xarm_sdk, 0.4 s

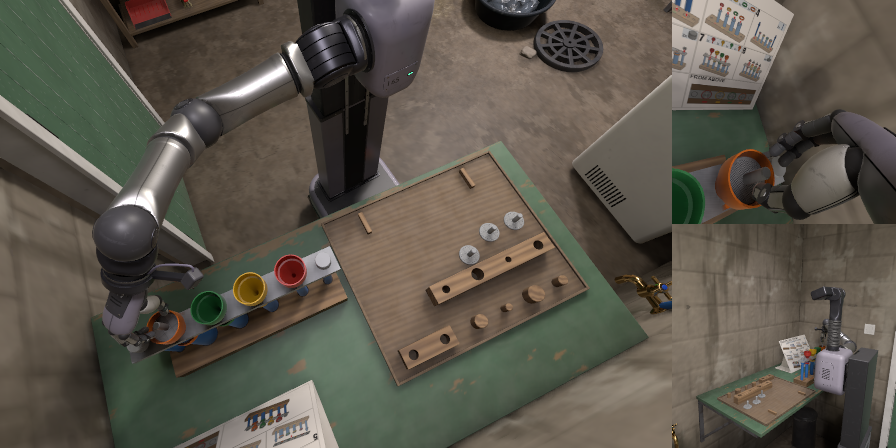R 371 -649 292, 2 0 -100, 47 -88 1, 27, tips 12 20 104, 20 59 106, 5 59 105, -8 34 55. Base. Camera 574 -400 869, -33 15 -93, 49 87 -3
arm.set_servo_cartesian([371.1, -649.0, 291.5, 179.5, -0.8, 28.3])
arm.set_gripper_position(280)
arm.move_thumb(12.4, 19.7, 104.5)
arm.move_index(19.7, 58.9, 105.8)
arm.move_middle(5.5, 58.7, 105.3)
arm.move_ring(-8.5, 34.1, 55.4)
base.move(0.0, 0.0, 0.0)

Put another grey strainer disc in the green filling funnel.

arm.set_servo_cartesian([388.4, -550.3, 296.5, 179.3, -0.8, 40.9])
arm.set_gripper_position(285)
arm.move_thumb(12.4, 19.2, 104.4)
arm.move_index(19.7, 58.6, 105.8)
arm.move_middle(5.5, 58.8, 105.3)
arm.move_ring(-8.5, 34.2, 55.5)
base.move(0.1, -0.1, 0.0)
